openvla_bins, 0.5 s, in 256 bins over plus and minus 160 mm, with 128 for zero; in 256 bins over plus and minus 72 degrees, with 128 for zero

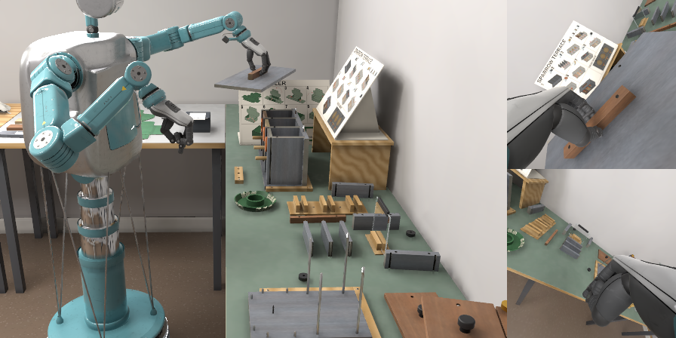R -197 -52 1473, -2 93 36, 97 11 -23, 0, tips 21 44 80, 17 47 124, 6 43 74. L 17 -396 2230, 3 87 49, -94 -14 31, 13, tips 15 -34 124, 20 -62 125, 5 -63 126. Base. Camera 788, 2 -93 -36

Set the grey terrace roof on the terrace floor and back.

128 128 128 128 128 128 0 128 128 128 128 128 128 128 128 128 116 194 64 128 108 120 0 128 128 128 128 128 128 128 129 127 128 128 128
